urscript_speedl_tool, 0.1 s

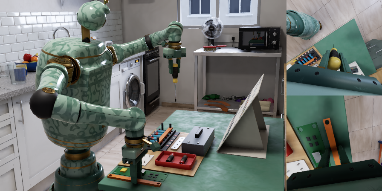R -41 550 1054, 0 100 0, -39 0 -92, 28. L 153 294 1712, -1 100 5, 92 -1 39, 29. Base. Camera 568, -1 24 97, 100 3 0

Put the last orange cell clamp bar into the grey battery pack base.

speedl(in_tool([0.004, 0.000, 0.008, 0.00, 0.00, 0.00]), a=5) # right
rq_move(190) # right
speedl(in_tool([0.000, 0.000, 0.000, 0.00, 0.00, 0.00]), a=5) # left
rq_move(211) # left
set_base([0.000, 0.000, 0.00])
